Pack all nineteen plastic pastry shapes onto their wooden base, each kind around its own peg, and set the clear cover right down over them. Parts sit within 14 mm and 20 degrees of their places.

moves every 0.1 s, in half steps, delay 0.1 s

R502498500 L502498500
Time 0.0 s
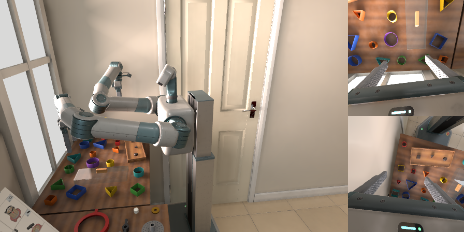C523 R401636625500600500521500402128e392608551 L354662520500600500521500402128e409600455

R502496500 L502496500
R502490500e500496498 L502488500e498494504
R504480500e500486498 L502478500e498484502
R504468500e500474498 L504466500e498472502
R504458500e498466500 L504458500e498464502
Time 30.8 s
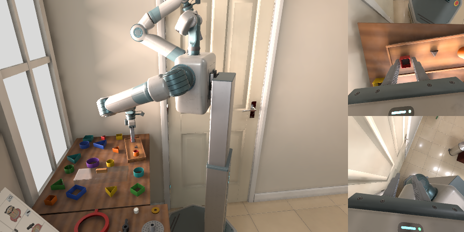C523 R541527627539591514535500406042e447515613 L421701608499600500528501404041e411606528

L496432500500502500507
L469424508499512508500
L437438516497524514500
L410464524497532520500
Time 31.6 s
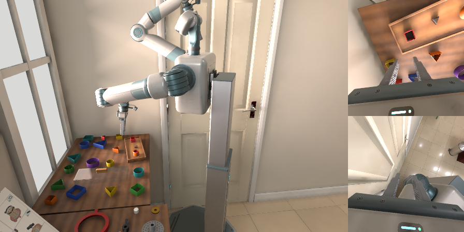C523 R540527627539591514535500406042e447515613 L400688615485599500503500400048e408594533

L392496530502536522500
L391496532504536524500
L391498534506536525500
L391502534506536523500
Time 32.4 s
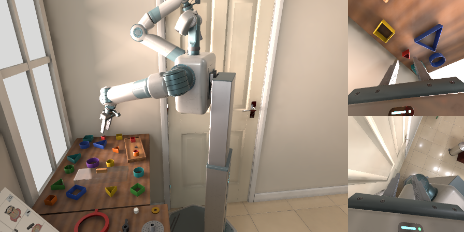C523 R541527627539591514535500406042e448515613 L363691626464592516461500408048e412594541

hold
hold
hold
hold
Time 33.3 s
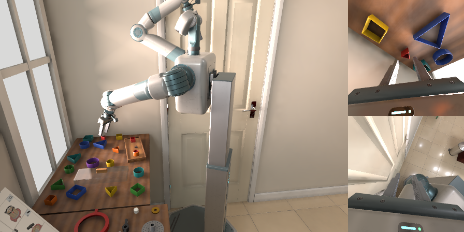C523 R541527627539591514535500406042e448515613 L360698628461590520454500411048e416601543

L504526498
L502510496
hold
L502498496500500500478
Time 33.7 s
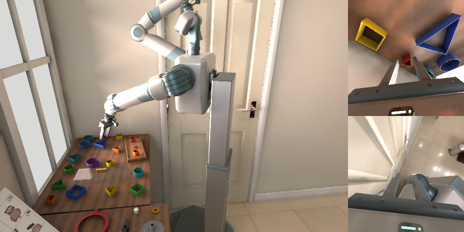C523 R541527627539591514535500406042e448515613 L360705628462590520452500412048e420606546

hold
hold
hold
L504490498
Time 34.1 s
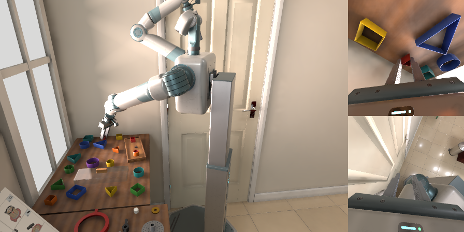C523 R541527627539591514535500406042e448515613 L360705628462590520452500412029e420606546

L504460498
L506426494
L525406482500496500500
L553412466500492500500
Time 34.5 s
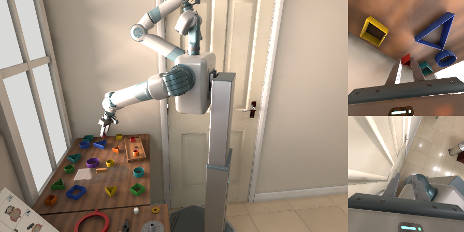C523 R541527627539591514535500406042e448515613 L360698628461590520453499412029e417602544

L582436450500490500500
L600462441500490498500
L611484436500490498500
L613494436500488498500
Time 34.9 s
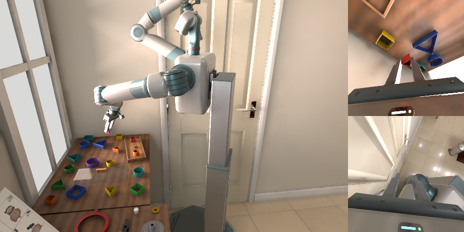C523 R541527627539591514535500406042e448515613 L374687620459589519458500409029e407591532

L613500434498488498500
L613500434498488498500
L615500434498488498500
L615500434498488500500
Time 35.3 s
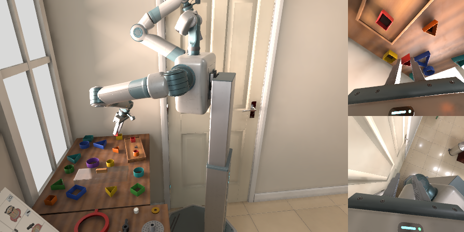C523 R541527627539591514535500406042e448515613 L393687609459590516464500407029e404590524

L615500436498488500500
L613500436498488500500
L613502436500488498500
L611506436500490500500
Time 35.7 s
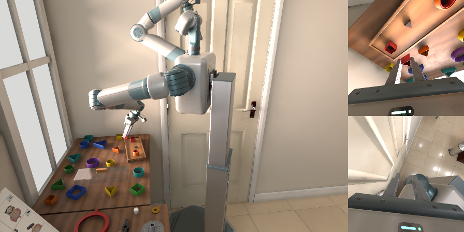C523 R541527627539591514535500406042e447515613 L413687598458590513470500404029e404593521

L600514443500490500500
L581520454498492500500
L550518471
L525510486
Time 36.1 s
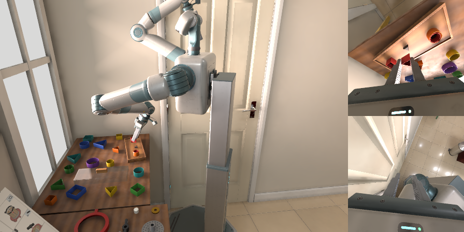C523 R541527627539591514535500406042e447515613 L429690589457590511476500403029e406600521

hold
hold
hold
L498498500
L496498502
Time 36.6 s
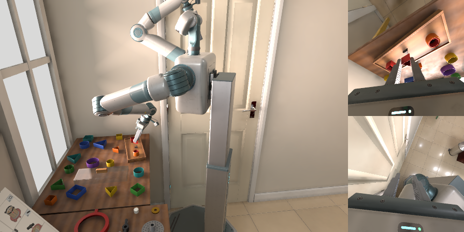C523 R540527627539591514535500406042e447515613 L430691588457590510476500403029e407602521

L494500502502498500500
L498506500
L500514498
L502522498500500500500
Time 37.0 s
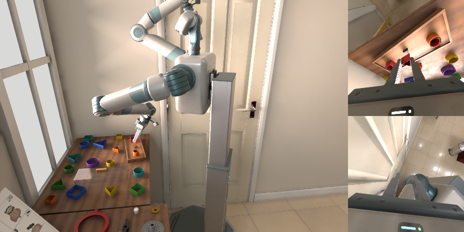C523 R541527627539591514535500406042e447515613 L430691588457590510477500403029e407602521

L502532498
L502538498
L502536498
L502528500500500500510
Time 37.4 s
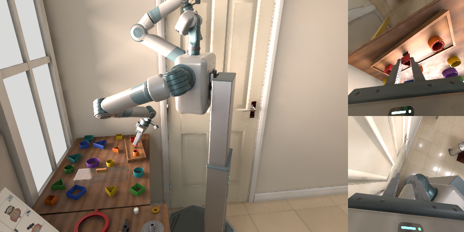C523 R541527627539591514535500406042e447515613 L430697588458590510477500403029e408605520

hold
hold
L502500498
L502494498
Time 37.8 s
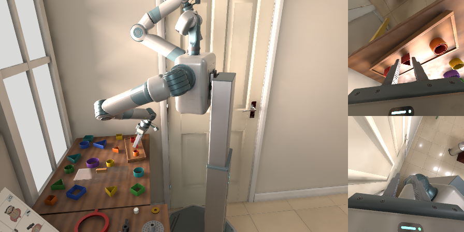C523 R541527627539591514535500406042e447515613 L430700588458590510477500403039e409607521

L502464498
L496434494500500498525
L480426469499496492500
L460440439497492484500
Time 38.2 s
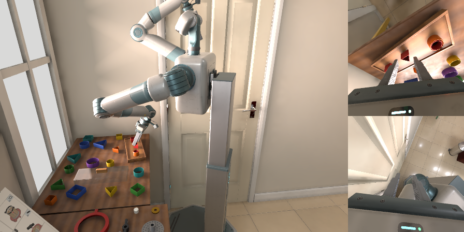C523 R541527627539591514535500406042e447515613 L429693587458590510477500403064e407604520

L442466414496490478500
L435482401496488476500
L433496395496488474500
L433498397496488474500
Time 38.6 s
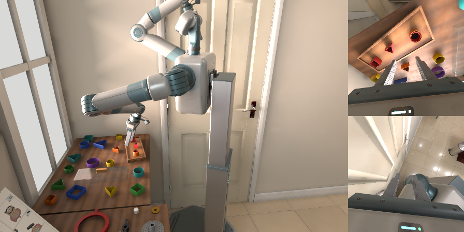C523 R540527627539591514535500406042e447515613 L419687573470595506483500401064e401595503

L431500399496488474500
L433500399496488474500
L433506399498486474500
L437512403498488476500
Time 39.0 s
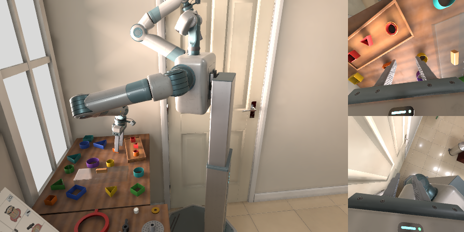C523 R540527627539591514535500406042e447515613 L407688555485599502490500400064e399588480

L448528420498488478500
L462540441499490482500
L480536467499494488500
hold
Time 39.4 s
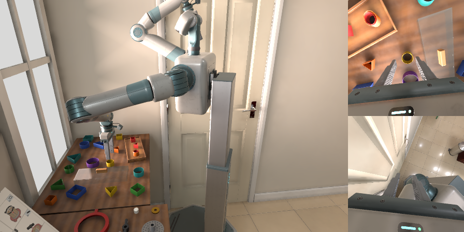C523 R540527626539591514535500406042e447515613 L398693541499600500497500400064e402587466

hold
hold
hold
hold
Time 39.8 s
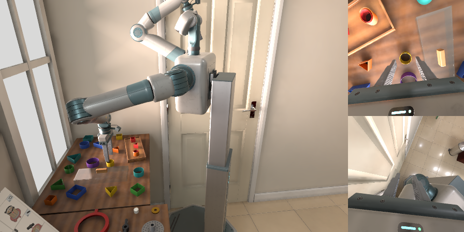C523 R540527627539591514535500406042e447515613 L397695540500600500498500400064e402588465

hold
L502498502
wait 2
L504498502
hold
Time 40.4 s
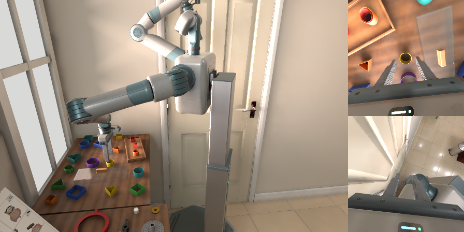C523 R540527627539591514535500406042e447515613 L397695541500600500498500400064e402588465

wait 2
L502528500
L504554500
L504564500
L502550502
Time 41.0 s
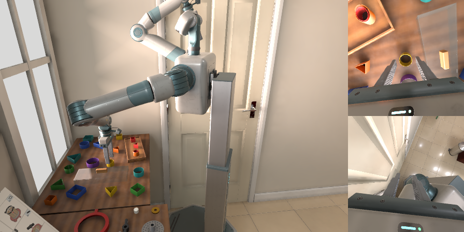C523 R540527627539591514535500406042e447515613 L397701541500600500498500400064e403591466

L502528502
hold
L502500500
L502498500500500500479
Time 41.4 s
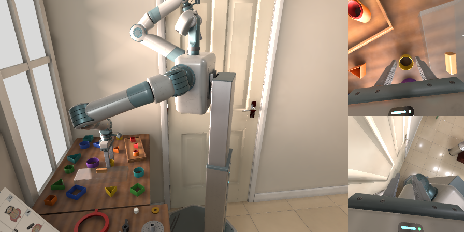C523 R540527627539591514535500406042e447515613 L397706541500600500498500400064e403595468

hold
hold
hold
L502490500
L502460500500500500496
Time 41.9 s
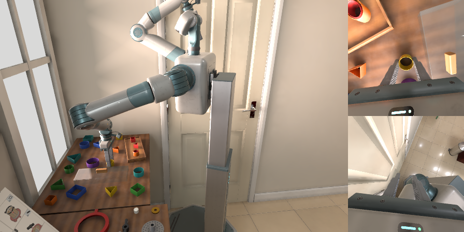C523 R540527627539591514535500406042e447515613 L397706541500600500498500400046e403595468

L506426502
L523410514
L548414525e487456507
L573440541e488478529
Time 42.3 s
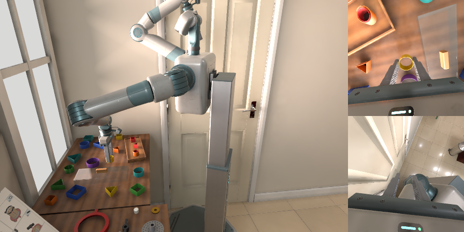C523 R540527627539591514535500406042e447515613 L398696541500600500498500400046e403589466

L589464550e487492545
L598484557
L602494559
L604498560
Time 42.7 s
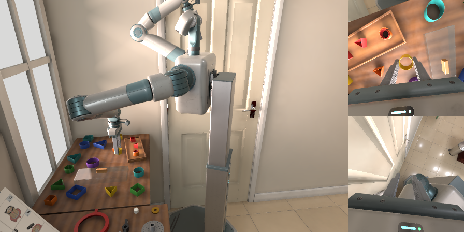C523 R540527627539591514535500406042e447515613 L412688549500600500498500400046e400587472

L600504557
L589512548
L571518539
L544516525
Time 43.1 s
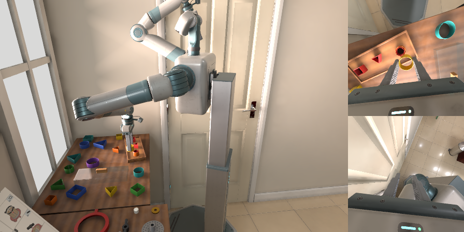C523 R540527627539591514535500406042e448515613 L429689559500600500498500400046e400593485

L521508512502502500500
hold
hold
L502500498500500500500
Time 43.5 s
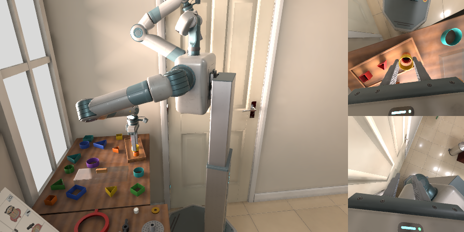C523 R540527627539591514535500406042e448515613 L434691562500600500497500400046e401596489

hold
hold
L504500500
L506504500
L506514500
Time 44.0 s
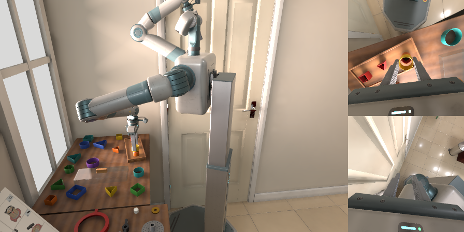C523 R540527627539591514535500406042e448515613 L434691562500600500497500400046e401596489

L506524500
L504534500
L502538500500500502500
L502536500
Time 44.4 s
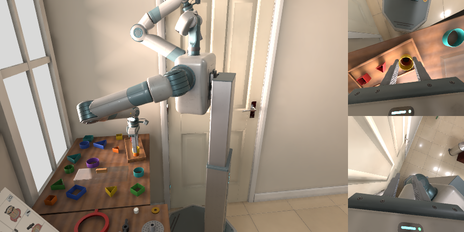C523 R540527627539591514535500406042e448515613 L435695562500600500497500400046e402599490

L502528500500500502510
hold
L502506498
hold
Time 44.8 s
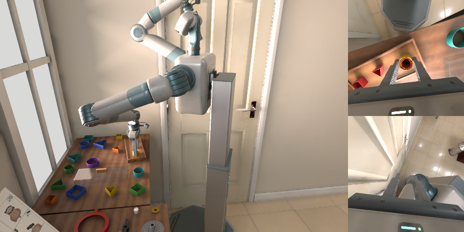C523 R540527627539591514535500406042e448515613 L435701562500600500497500400046e403603491

hold
hold
L502492500
L502464500
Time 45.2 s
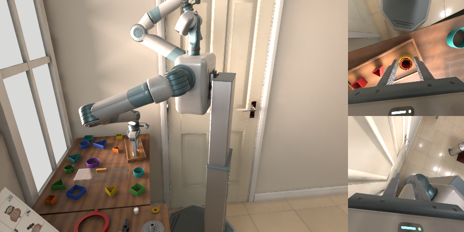C523 R540527627539591514535500406042e448515613 L435701562499600500497500400056e403603490

L496432504500500500503
L473426518500508500500
L443438534500516500500
L419464546498522500500
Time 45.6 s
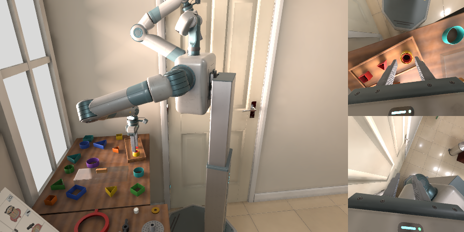C523 R541527627539591514535500406042e448515613 L432691564499600500495500400059e401597490

L406480553498522500500e489458535
L402492557500522500500e493468538
L402498559500524500500
L402506557502524500500
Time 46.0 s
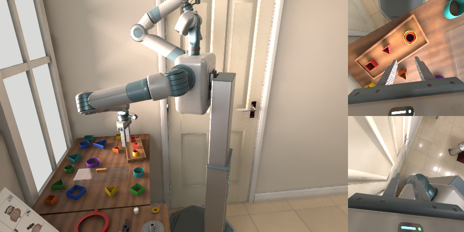C523 R540527627539591514535500406042e447515613 L416688573500600499481499402059e399589496

L406512553502524500500
L423528543502520502500
L446540532500518502500
L471534516
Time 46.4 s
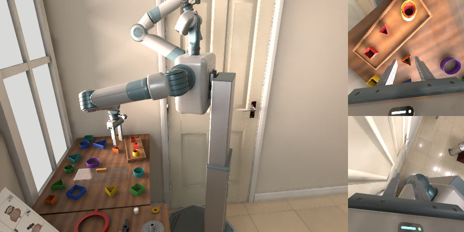C523 R540527627539591514535500406042e448515613 L400691582501600500468500405059e400589503

hold
hold
hold
hold
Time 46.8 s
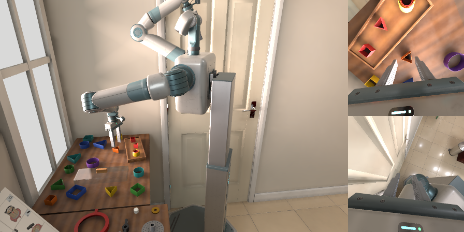C523 R541527627539591514535500406042e448515613 L397695583500600499464499407059e401592507

L502498500
L502514500502500500500
L502542500
L502560498
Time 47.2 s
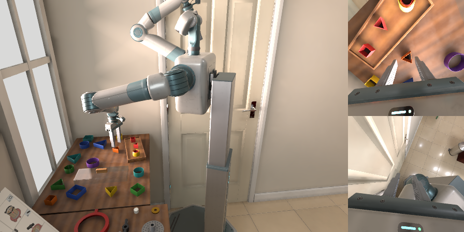C523 R541527627539591514535500406042e448515613 L397696584500600500464500407059e401592506

L504558498
L502538498
L502518498
hold
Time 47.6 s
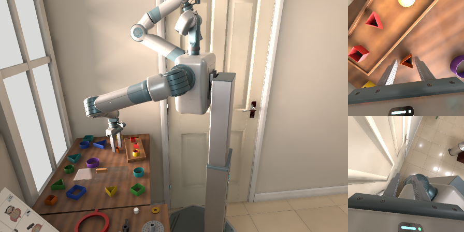C523 R540527627539591514535500406042e448515613 L398706583500600500464500407059e403598508

hold
L502498500500500500478
hold
hold
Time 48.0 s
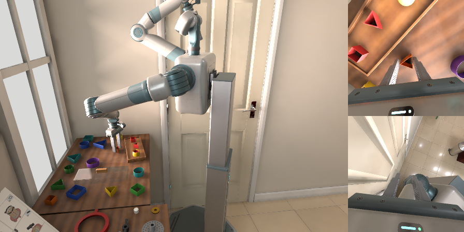C523 R541527627539591514535500406042e448515613 L397706583500600500464500407040e403599508

hold
L502478500
L502442500
L516414501
L540408503500494500500
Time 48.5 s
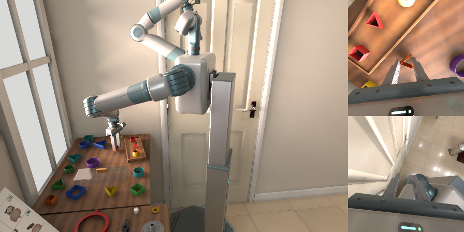C523 R540527627539591514535500406042e448515613 L397703584500600500465500407040e402597507

L572426509500492500500
L595452513500490500500
L611476516500490500500
L619492516500488498500
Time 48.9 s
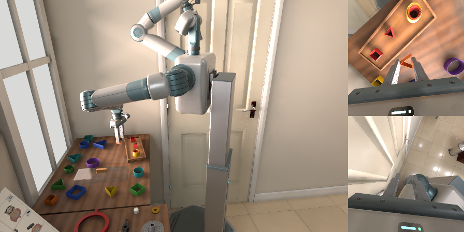C523 R541527627539591514535500406042e448515613 L407689585499600501468501405040e400589506

L611506514498488498500
L595518511498490498500
L570520509
L538512505
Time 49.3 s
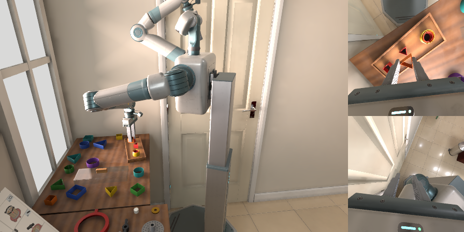C523 R541527627539591514535500406042e447515613 L426689587500600500475500403040e402593512

hold
L504500498
hold
hold
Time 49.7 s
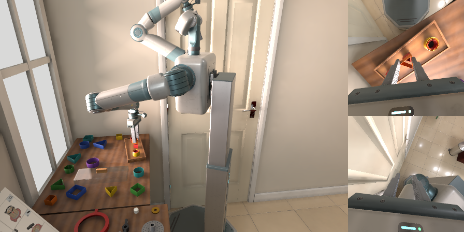C523 R540527627539591514535500406042e447515613 L431691588500600500476500403040e403595514

hold
hold
L502498498
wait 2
L504502498500498502500
L506506500
L506514500
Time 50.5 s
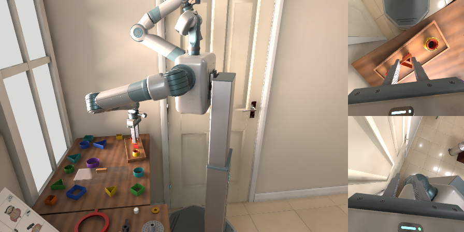C523 R540527627539591514535500406042e447515613 L431692588500600500476500403040e403595513

L504522500
L502532498
L502538498
L502536498e506518502
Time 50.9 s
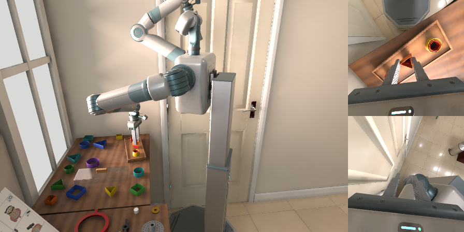C523 R541527627539591514535500406042e447515613 L432696588499600500477500403040e403597514

L500528500502500500510
L502516500
L502506498
hold
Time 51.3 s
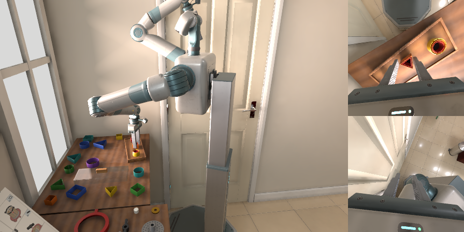C523 R540527627539591514535500406042e448515613 L431701588500600500477500403050e404600515

L502492498
L502464500
L496432496500500500521
L468424478500498500500
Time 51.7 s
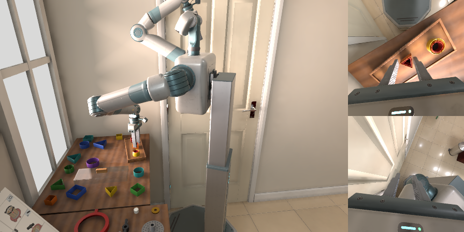C523 R540527627539591514535500406042e448515613 L432698588500600501477501403050e404600514

L433438453500494500500
L406464433500492500500
L395482424500492500500
L391494422500494500500
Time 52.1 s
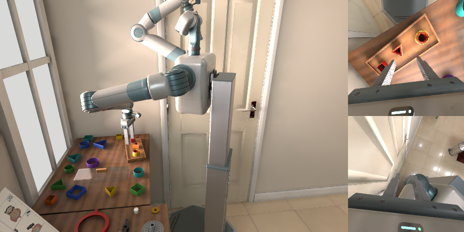C523 R541527627539591514535500406042e448515613 L420688580499600501480501402071e400591505

L389496422498494500500
L389498424498494500500
L389498424500492500500
L389498424500492502500
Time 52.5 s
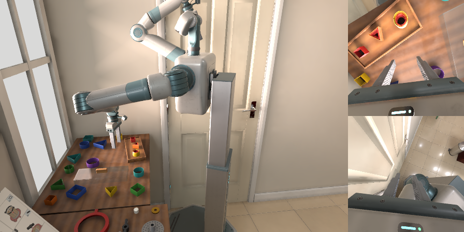C523 R540527627539591514535500406042e448515613 L400688567500600500484500401071e398587490

L389498422500492502500
L389498424500492502500e503488454
L389498422500492500500
L389498424500494500500
